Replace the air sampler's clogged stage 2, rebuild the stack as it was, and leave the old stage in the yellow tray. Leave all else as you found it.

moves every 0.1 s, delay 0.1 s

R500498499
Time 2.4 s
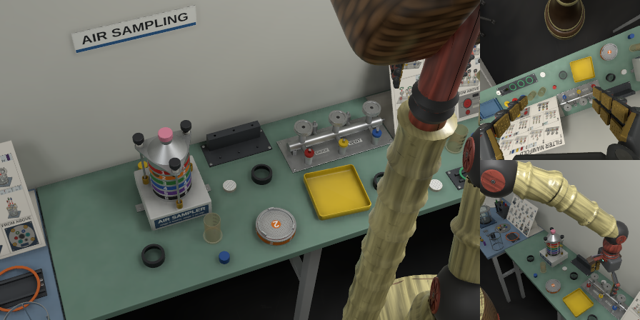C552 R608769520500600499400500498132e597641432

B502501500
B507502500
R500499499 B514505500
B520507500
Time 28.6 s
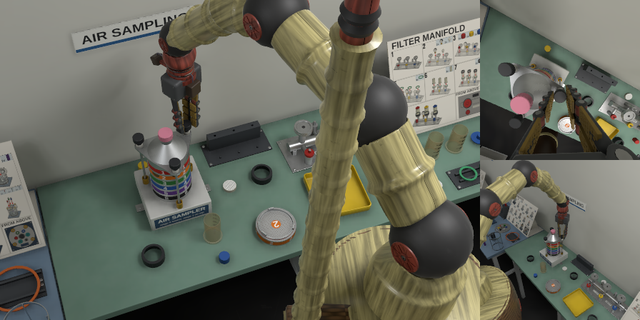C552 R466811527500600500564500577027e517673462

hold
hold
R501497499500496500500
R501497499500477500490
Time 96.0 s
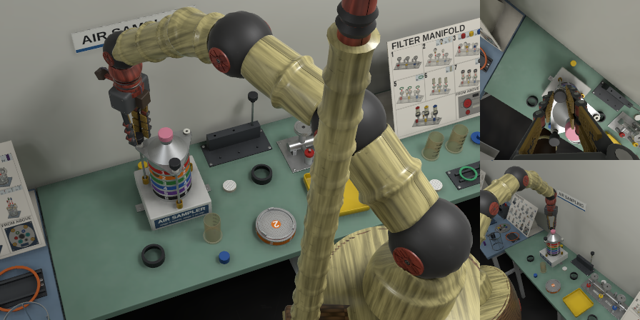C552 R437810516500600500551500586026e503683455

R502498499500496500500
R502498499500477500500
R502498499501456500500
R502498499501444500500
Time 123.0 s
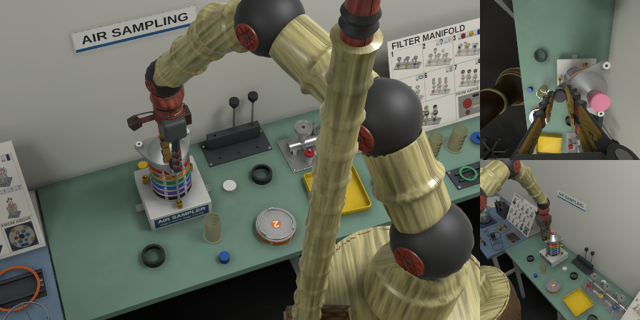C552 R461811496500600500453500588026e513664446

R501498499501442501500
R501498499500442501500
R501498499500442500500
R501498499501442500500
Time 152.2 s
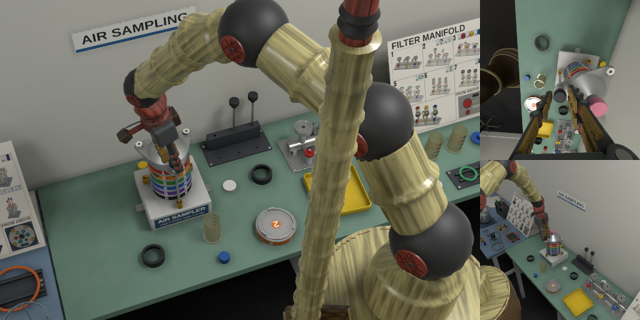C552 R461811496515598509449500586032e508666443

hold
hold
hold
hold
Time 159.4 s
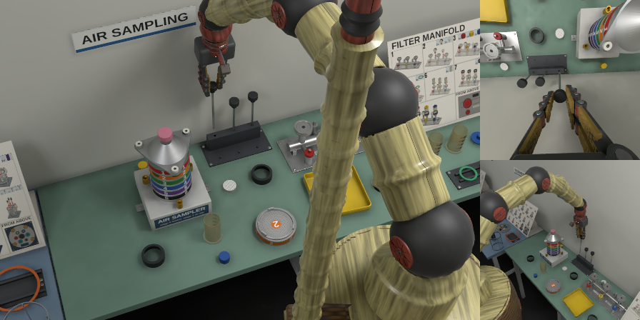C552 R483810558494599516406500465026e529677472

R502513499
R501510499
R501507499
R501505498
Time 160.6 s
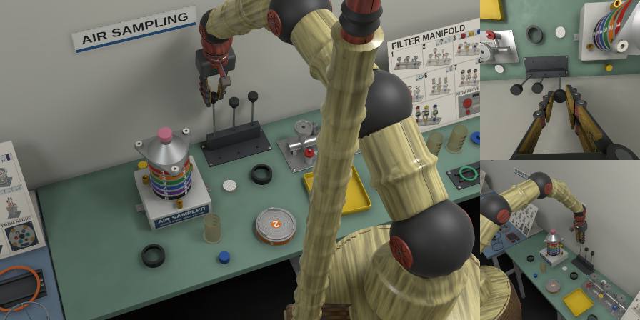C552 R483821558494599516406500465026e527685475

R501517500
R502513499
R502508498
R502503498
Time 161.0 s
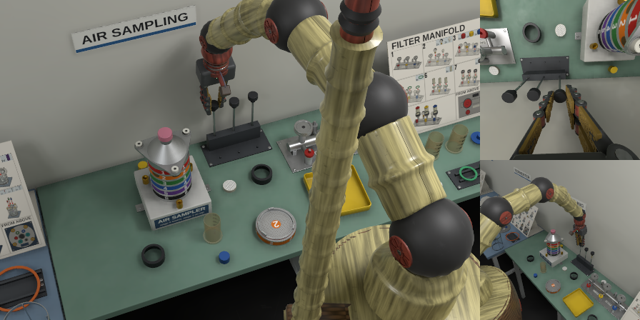C552 R483828558494599516406500465026e527689476

hold
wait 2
R501498499500500500513
hold
hold
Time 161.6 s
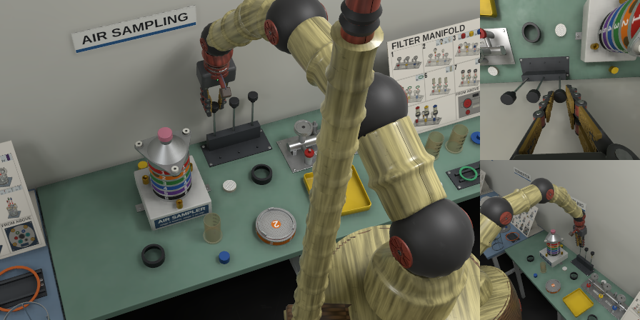C552 R483828558494599516406500465026e527690476

R501497498
hold
hold
hold
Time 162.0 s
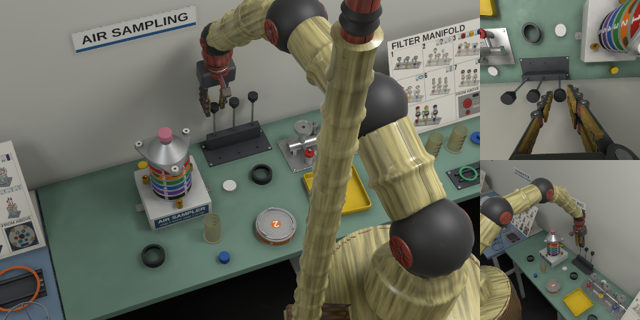C552 R483828558494599516406500465037e527690476

hold
hold
R501498499
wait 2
R501488499
R501476498500500500513
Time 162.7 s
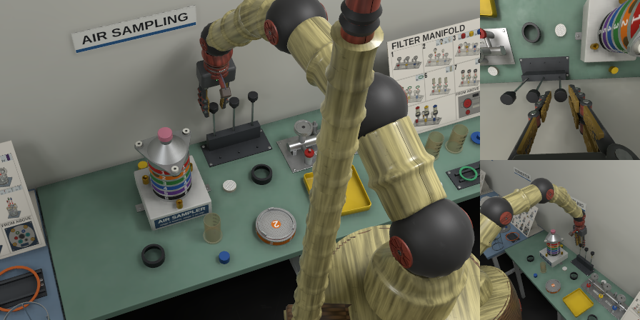C552 R483828558494599516406500465039e527690476

R499460496
R497452491
R491450482498500499500
R484456472497500499500
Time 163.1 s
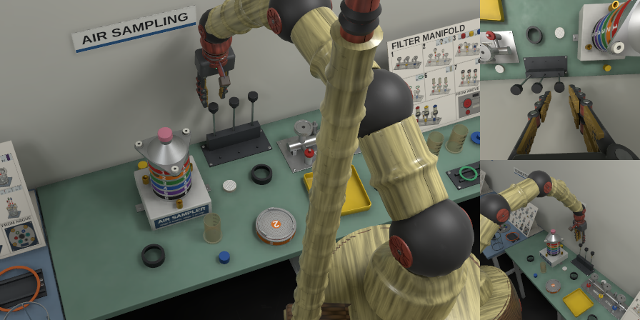C552 R483815557494599516406500465043e528680473

R478464464496500498500
R476469459495500498500
R474472457495500498500
R474472457495500499500
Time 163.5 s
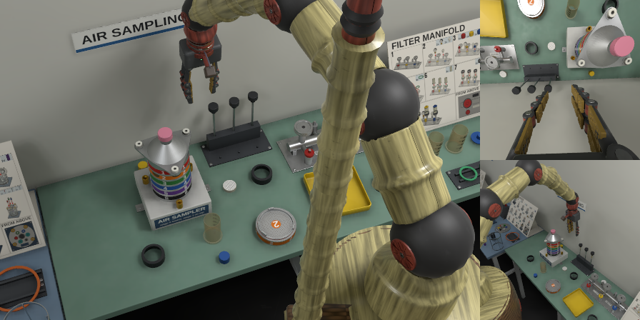C552 R474799543496599512406501465052e525667464

R475472456495500499500
R476473457495500499500
R476481458495500498500
R477492462495500498500
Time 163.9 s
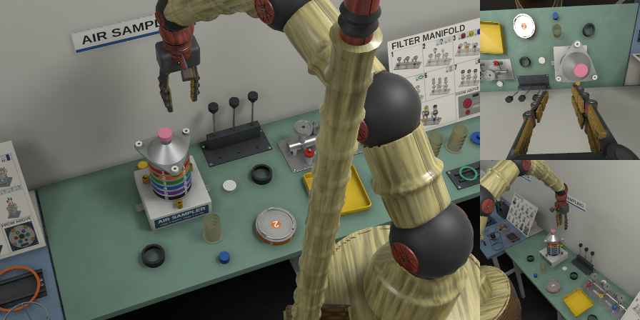C552 R463789526498600506406500465052e521658454

R482512470496500499500
R488528480497500500500
R496537489
R500535495
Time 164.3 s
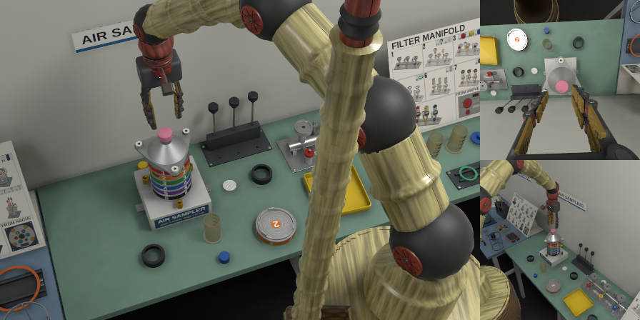C552 R455792513500600501406501465052e515660451

R501526498
R501516498
R501506498
hold
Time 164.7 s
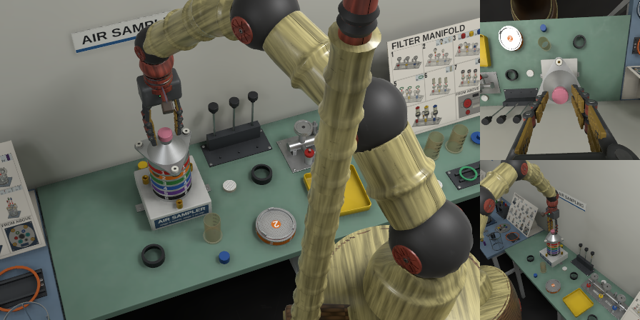C552 R455805513500600500406500465052e512668453

hold
hold
R502498499500500500474
hold
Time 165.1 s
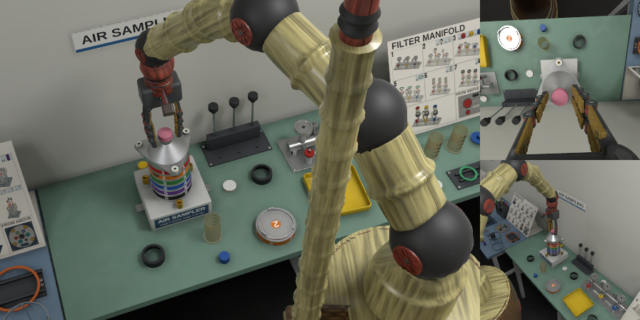C552 R455805513500600500406500465052e512668453

hold
hold
hold
hold
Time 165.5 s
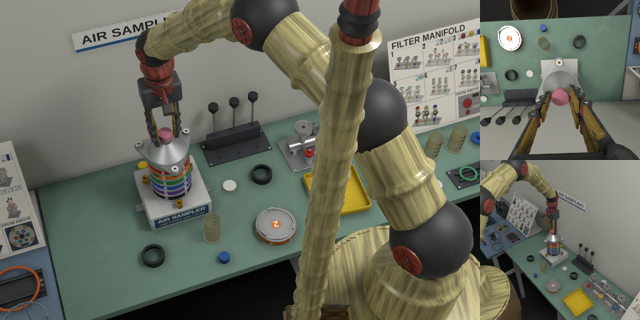C552 R455805513500600500406500465036e512668453

hold
hold
hold
R501498499500500500490
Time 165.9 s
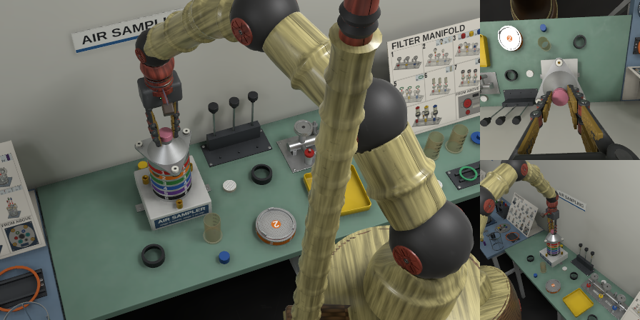C552 R455805513500600500406500465034e512668453

hold
hold
hold
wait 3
R501491499
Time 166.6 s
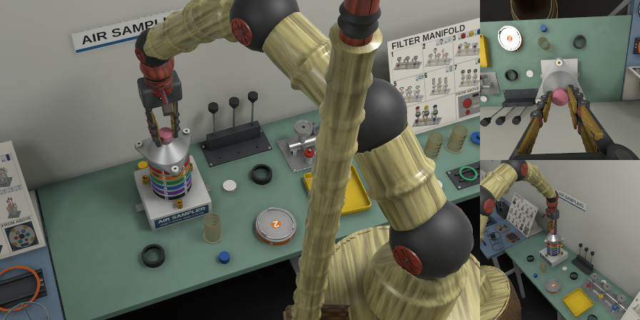C552 R455805513500600500406500465034e512668453

R501485499
R501481499
R502485498
R501490498
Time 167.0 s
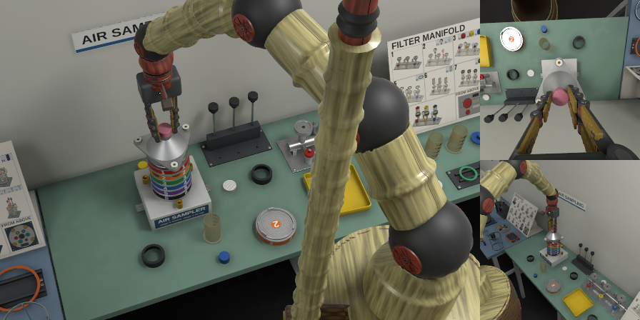C552 R455801513500600500406500465034e513665452

R501494499
hold
hold
hold
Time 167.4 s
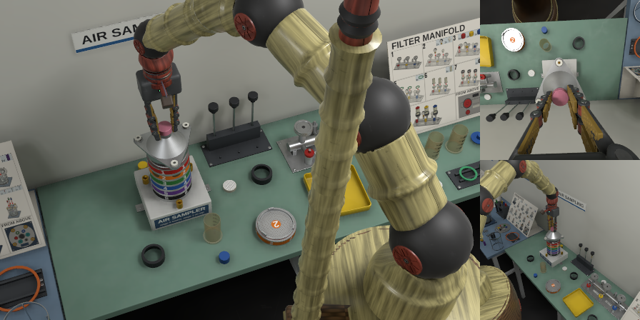C552 R455799513500600500406500465034e513664452

hold
R497489497
R491482494
R478482488
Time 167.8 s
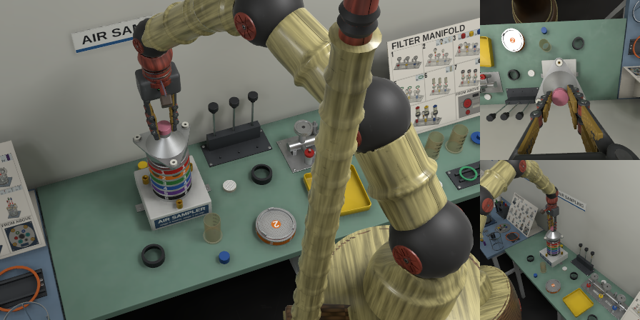C552 R454797512500600500406500465034e513664452

R466490481
R455496477
R450498476
R450502476
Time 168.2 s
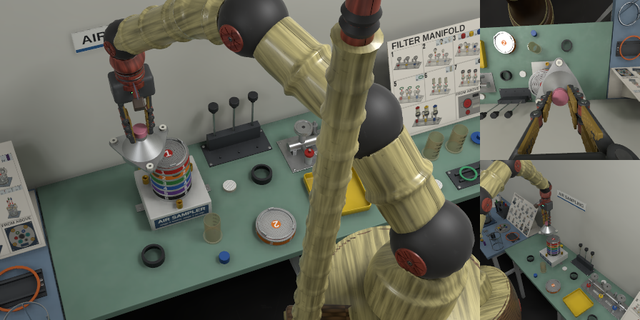C552 R438794505501600500406501465034e507665447

R453508476
R458519477
R463529480
R472541485
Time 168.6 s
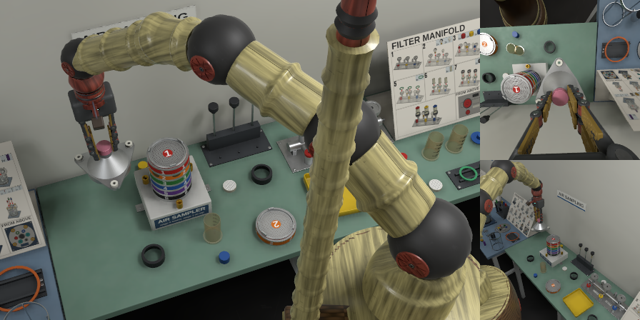C552 R419800496501600500406501465034e496675443

R481548490
R491553495
R498554497
R502555499
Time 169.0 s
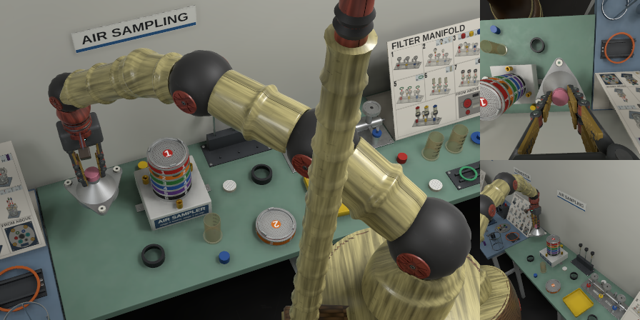C552 R411822492501600500406501465034e487693443

R503554499
R502551500
R502545500
R503535500
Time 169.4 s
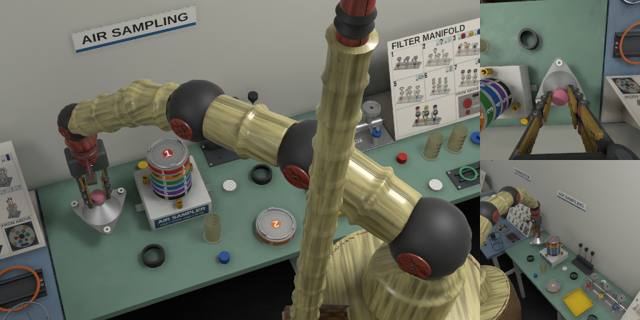C552 R410844492501600500406501465034e485712445

R503524500
R502513500
R502507499
R502502499
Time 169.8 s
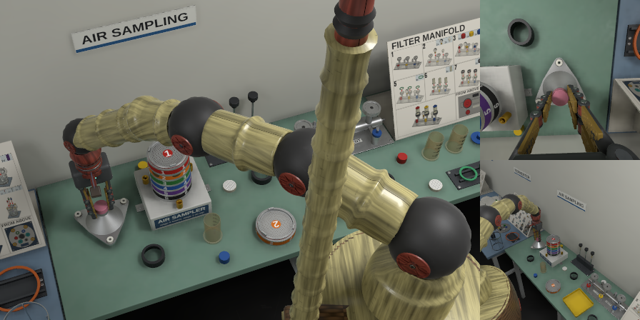C552 R411855492500600500406500465034e484723445

hold
hold
R503500498500500500516
hold
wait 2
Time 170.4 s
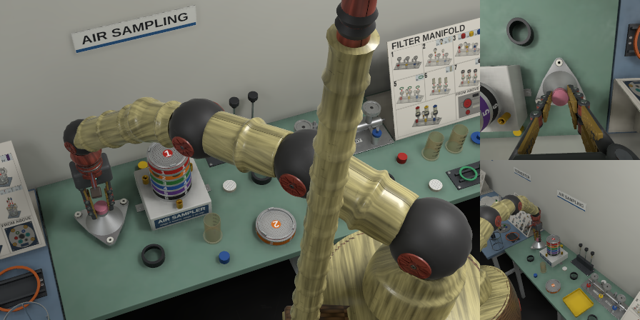C552 R411855492500600500406500465034e484724445

hold
hold
hold
R501497499
